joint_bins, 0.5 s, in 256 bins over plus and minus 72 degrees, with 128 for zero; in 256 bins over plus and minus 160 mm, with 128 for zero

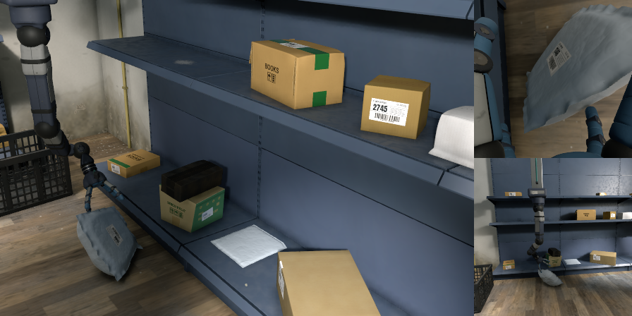R joints -56 -5 59 72 -64 -137, 172 -54 241, 11 -58 -81, -61 60 -52, 150, tips 0 -86 147, 114 0 129, 0 86 146, -115 0 129. Torso joints 12. Base. Camera -454 -1889 1217, 53 76 -38, 82 -57 1

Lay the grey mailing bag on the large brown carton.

131 127 130 127 128 126 249 128 132 128 128 128 128 127 125 127 128 128 128 128 128 128 128
